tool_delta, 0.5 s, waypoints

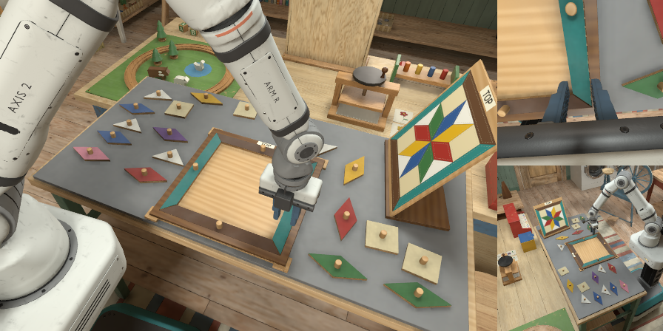R 83 602 427, 0 100 0, 91 0 -41, 27. Camera 680, 0 72 69, 100 -1 0

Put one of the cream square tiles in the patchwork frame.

R576696504499500504500
